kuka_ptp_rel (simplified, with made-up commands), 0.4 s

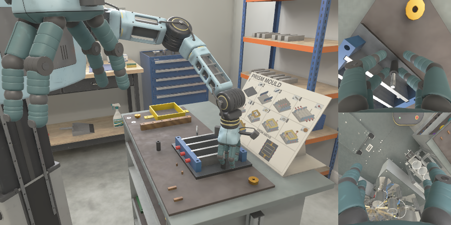R joints -43 132 60 104 -59 90 139, 427 -196 455, 0 0 -100, 0 100 0, 112, tips 19 -66 131, 19 66 131, -19 66 131, -19 -66 131. L joints 79 50 -119 77 -92 53 -59, 480 359 57, 2 4 -100, 1 -100 -4, 28, tips 18 23 131, 19 -22 131, -19 -15 130, -19 13 130. Torso joints 886. Base. Camera 658 -402 539, -44 82 -37, 89 46 -3

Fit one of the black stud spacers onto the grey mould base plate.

R: PTP_REL {A1 0.06, A2 -0.07, A3 0.01, A4 0.12, A5 0.00, A6 0.01, A7 0.06}
L: PTP_REL {A1 1.79, A2 1.46, A3 0.14, A4 2.37, A5 -0.41, A6 1.54, A7 0.60}
L: GRIP(32.6)
L: SET_thumb({thumb_x 0.0, thumb_y 0.8, thumb_z 0.0})
L: SET_index({index_x 0.0, index_y -1.0, index_z 0.4})
L: SET_middle({middle_x 0.0, middle_y -14.1, middle_z 4.5})
L: SET_ring({ring_x 0.0, ring_y 15.1, ring_z 5.5})
